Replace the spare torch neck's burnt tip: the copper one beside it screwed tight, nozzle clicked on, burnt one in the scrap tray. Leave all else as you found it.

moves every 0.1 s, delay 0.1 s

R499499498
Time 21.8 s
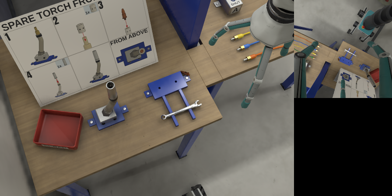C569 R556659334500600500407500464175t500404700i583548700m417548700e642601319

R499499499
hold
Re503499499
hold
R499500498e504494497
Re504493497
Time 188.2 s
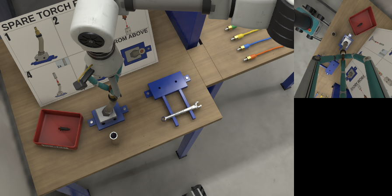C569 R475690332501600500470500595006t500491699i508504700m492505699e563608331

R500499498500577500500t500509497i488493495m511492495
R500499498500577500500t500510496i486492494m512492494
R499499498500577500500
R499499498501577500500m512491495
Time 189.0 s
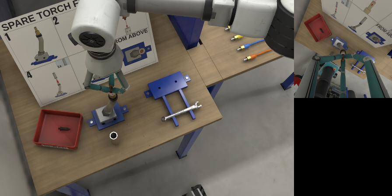C569 R475690332500600500596500527005t500491699i508504699m492505699e565614329

R500499499500577500500
R499499498500577500500
R500499499500578500500
R500499499500578499500
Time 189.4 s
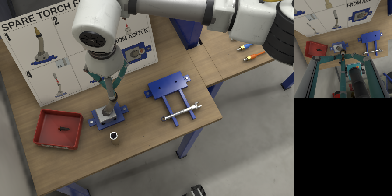C569 R475690332499600500591500458005t500491699i508504699m492504699e565617328

R499499499500578499500e499515493
R499499499500578499500
R500499499500577500500
R500499498500577500500
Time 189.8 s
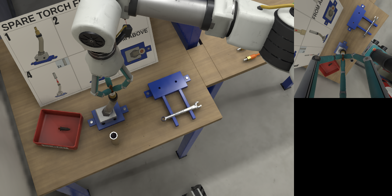C569 R475690332500600500532500405005t500491699i508504699m492504699e565621326

R500499498500577500500
R499499498500578499500
R499499499500578499500
R499499499500578499500e495517489
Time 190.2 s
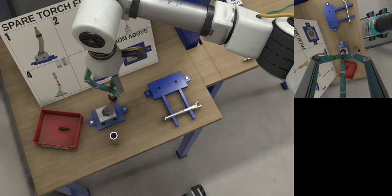C569 R475691332499600500446500416005t500491699i508504699m492504699e564627323

R500499499501574500500
R500499499501555500500
R500499499501533500500
Rm512490494
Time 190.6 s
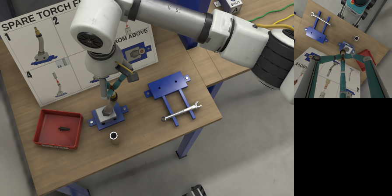C569 R475691332500600500404500472005t500491699i508504699m492504699e563631320

hold
hold
hold
Rt500507498i490494496m509493496
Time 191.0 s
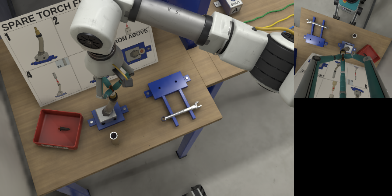C569 R475691332500600501402500480008t500489699i509505700m491505699e563631320

Rt500502499i496498499m503498499
Rt500499500i501500500m499500500
Rt500499500i501501500m499501500
Rt500498500i501501500m498501500
Rt500498500i502501500m498501500
Rt500497500i502501500m498501500
Rt500499500m498501500
Rt500499500i502501500m498501500
Rm498501500
R499498498500497500500t500499501
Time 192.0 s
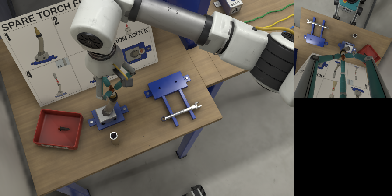C569 R475691332500600501402500480016t500486699i513507700m487507699e563631320

R499498498500478500500t500499501i501501500m499501500
R499499498500456500500
R500499499500437500500t500499500
R500499499500428500500
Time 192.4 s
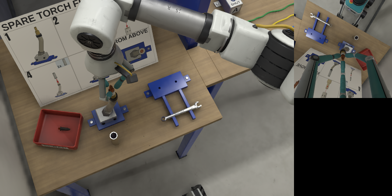C569 R475691332500600501414500449018t500485700i513508700m487508700e564629322

R500499499500425500500
R500499499500424500500
R500499499500423500500
R500499499500422500500e501487507
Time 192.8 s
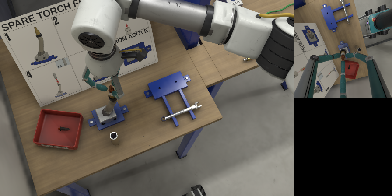C569 R475690332500600500476500403018t500484700i514508700m487508700e565624325

R500499498500422500500
R500499498500422500500
R499498499500423500500
R499499499500423500500
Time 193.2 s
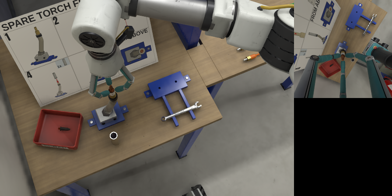C569 R475690332500600500545500411018t500484700i514508700m487508700e565621326

R499499499500423500500
R500499499500423500500
R500499499500423500500
R500499499500423500500
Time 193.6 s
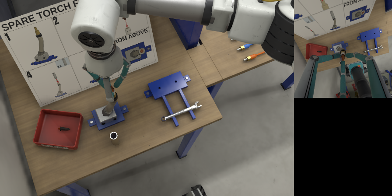C569 R475690332500600500598500480018t500484700i514508700m487508700e564615329

R499499499500422500500
R499499499500422500500
R500499498500422500500e500493502
R500499499500423501500
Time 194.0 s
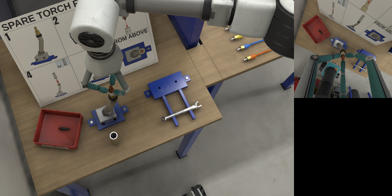C569 R475690332500600500582500557018t500484700i514508700m487508700e564612330

R500499498500423500500
R500499499500423500500
R499499498500422500500
R499499499500422500500
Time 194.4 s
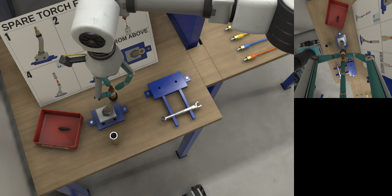C569 R475690332500600500526500596018t500484700i514508700m487508700e564610330

R499498498500422500500
R500499499500426500500
R499499499500445500500
R500499499
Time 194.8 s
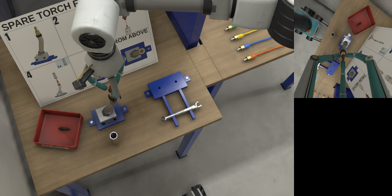C569 R475690332500600500444500583018t500484700i514508700m487508700e564606331

hold
hold
R499499498500498500500
Rt500503500i497498500m502499500
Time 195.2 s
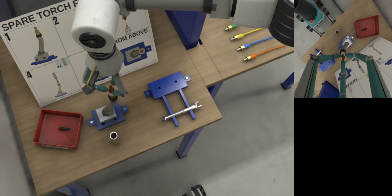C569 R475690332500600500434500575018t500484700i514508700m487508700e564606331

Rt500506500i495497500m504497500
Ri495497500
R500499499t500506500i495497500m504498500
Rt500501500i495497500m505498500
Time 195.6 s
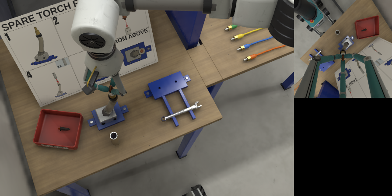C569 R475690332500600500433500575008t500490700i509505701m491505700e564606331

Rt500502499i498499499m501500499
Rt500506497i493496496m506496497
Rt500510496i488493494m510494495
R500499499500504500500t500512496i484491493m514492494
R500499499500521500500
R500499499500542500500
R499499499500559499500
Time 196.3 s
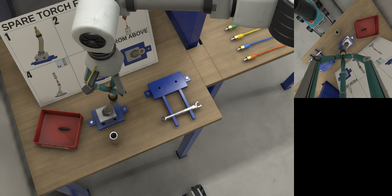C569 R475691332500600500441500580005t500492699i508504700m492505699e564606331

R499499499500568499500e500510497
R499499499500571499500
R500499499500572500500
R500499499500573500500
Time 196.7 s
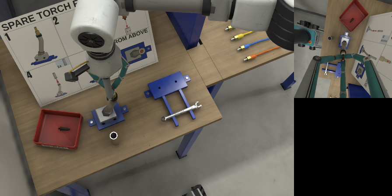C569 R475691332501600499505501600005t500492699i508504700m492505699e564609330

R500499499501573500500m512491495
R500499499501573500500
R500499499500573500500
R500499498500573500500
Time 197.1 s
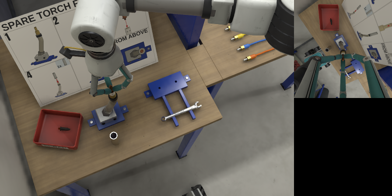C569 R475691332500600500565500576005t500491699i508504700m492504699e564611330

R500499498500573500500e501513496
R500499498500573499500
R500499498500573500500
R500499498500573500500
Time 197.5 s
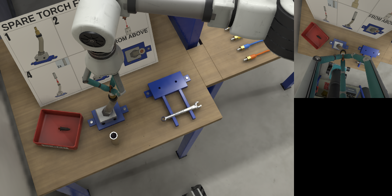C569 R475691332500600499600500501005t500491699i508504700m492504699e565615329

R500499498500573500500
R500499498500573500500
R500499498500573499500
R500499498500573499500
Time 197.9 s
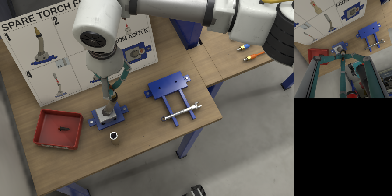C569 R475691332499600500573500432005t500491699i508504699m492504699e565619327

R499499498500573499500e498515492
R499499498500573500500
R499499498500570500500
R500499498500552500500
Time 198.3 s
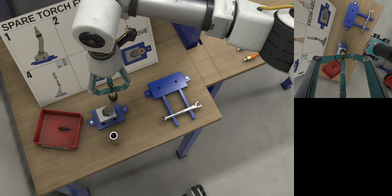C569 R475691332500600500506500400005t500491699i508504699m492504699e565623325

hold
R499499498500514500500
hold
hold
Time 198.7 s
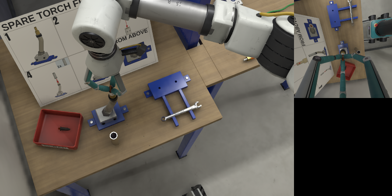C569 R475691332499600500471500404005t500491699i507504699m492504699e565624324

hold
hold
R499499499500514500500
R499499499500527500500
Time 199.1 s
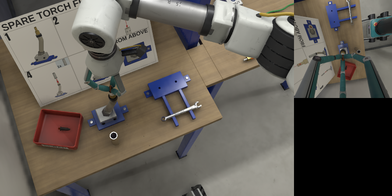C569 R475691332499600500468500405005t500491699i508504699m492504699e564624324

R499499499500527500500
hold
hold
R499499498500503500500
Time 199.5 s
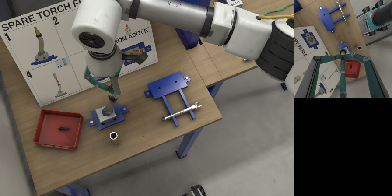C569 R475691332499600500448500415005t500491699i508504700m492504699e564626324

hold
hold
hold
R499499498501515500500
R499499499500527500500
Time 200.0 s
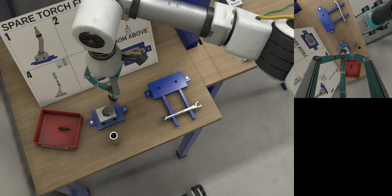C569 R475691332499600500446500416005t500491699i508504699m492504699e564626324

R500499499500527500500
R500499499500519500500
hold
hold
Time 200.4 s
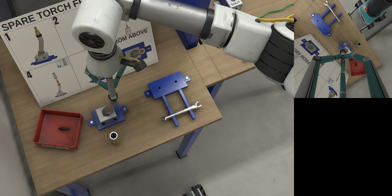C569 R475691332499600500427500431005t500491699i508504699m492505699e564627323

hold
Ri484494494
R499499498500502499500
R499499498500514499500
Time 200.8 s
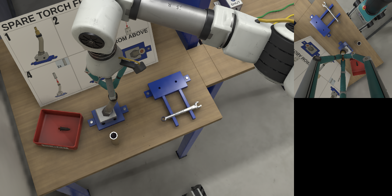C569 R475691332499600500426500433005t500491699i508504700m492505699e564627323

R499499498500526500500
R499499498500526500500
R500499498500518500500m511489495
hold
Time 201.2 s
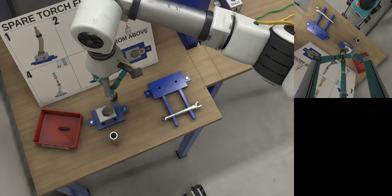C569 R475691332500600500413500451006t500491699i509503700m493506699e564629322

hold
Ri483496494m510487495
hold
Rt500509497i487497495m508490496
Rt500503499i496499499m503496499
R499499499t500499500i501500500m500501500
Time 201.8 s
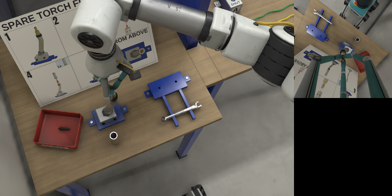C569 R475691332500600500411500454009t500489700i510503700m491508700e564629322

Rt500499500i502501500m499501500
Rt500498500i502501500m499501500
Rt500498500i502502500m498501500
Rt500495500i505504500m495502500
Ri504504500m496501500
hold
Ri500501500m499499500
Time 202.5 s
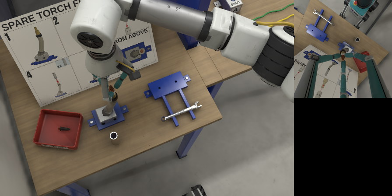C569 R475691332500600500411500454020t500484700i515508700m487509700e563629322

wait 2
R500481498
R501466498500497500500
R505463499501487500500
R510474499500475500500
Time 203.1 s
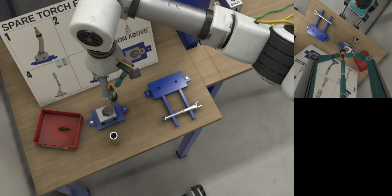C569 R476685332500600500412500453020t500484700i514508700m486508700e564626323

R514487499500464500500
R516496499500458500500
R516499499500455500500e518496507
R517501499500454500500
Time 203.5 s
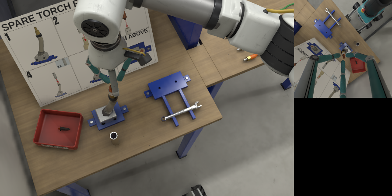C569 R480681332500600500434500425020t500484700i514508700m486508700e568623326

R517502499500454500500
R517503499500454500500t500499500m499500500
R516504499500454500500
R516506499500454499500
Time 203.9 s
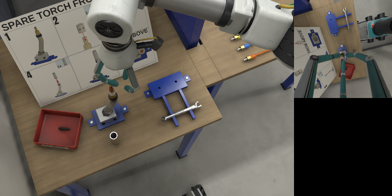C569 R485682332499600500476500403020t500483700i514508700m486508700e574622328

R516508499500454500500
R516510499500454500500
R516512499500454500500
R516514498500454500500
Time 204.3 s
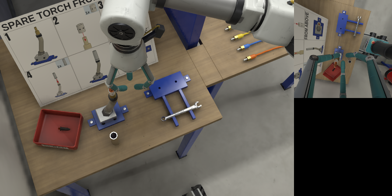C569 R490685333499600500524500403021t500483700i514508700m485508700e580620330

R515515498500454500500
R515516498500454500500
R515516498500454500500
R515517498500454500500
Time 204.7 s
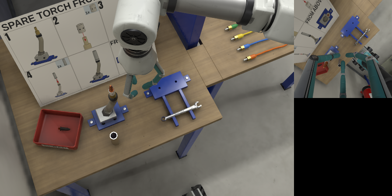C569 R495689332499600500566500425021t500483700i514508700m485508700e584620330

R515517499500454500500
R515517499500454500500
R515517499500454500500
R514517498500454500500
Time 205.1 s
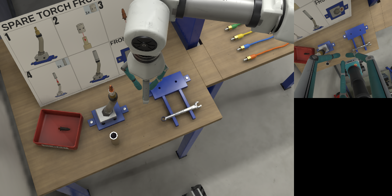C569 R499695332500600499593500464021t500483700i514508700m485508700e589619330

R515517499500454500500
R515517499500454500500
R515516499500454500500
R515517499500454500500
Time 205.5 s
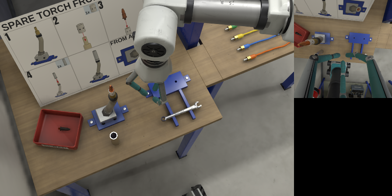C569 R504700332500600499599500511021t500483700i514508700m485508700e593618331

R515516498500454500500
R514517498500454500500
R515517499500454500500
R515517499500454500500
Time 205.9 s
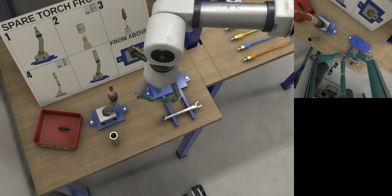C569 R509706332500600499583500556021t500483700i514508700m485508700e596618331

R515517499500454500500
R515517498500454500500
R515517498500454500500
R515517498500454500500
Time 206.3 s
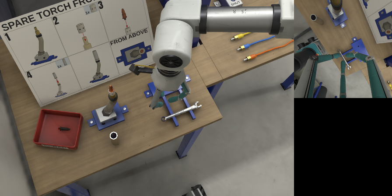C569 R513710332501600500553500585021t500483700i514508700m485508700e599618331

R515517499500454500500
R515516499500454500500
R515517499500454500500
R514517499500456500500
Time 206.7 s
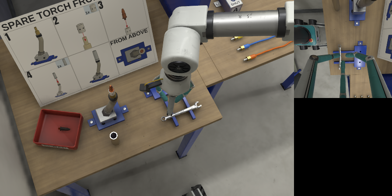C569 R518716332501600500502500600021t500483700i514508700m485508700e603617330

R512523498500463500500
R509527499500473500500
R505523498500483500500
R502514499
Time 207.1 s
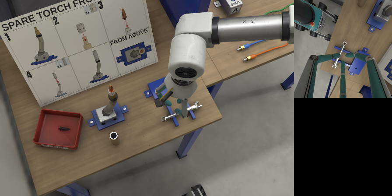C569 R522724332501600500465500594021t500483700i514508700m485508700e604618329

hold
hold
hold
hold
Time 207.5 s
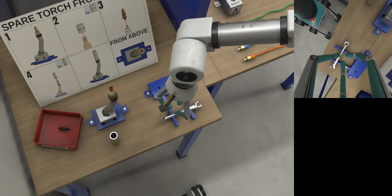C569 R522726332500600500460500592021t500483700i514508700m485508700e603619329

R501509497
R502518496500499500500
R502523495
R501521496
R500516498
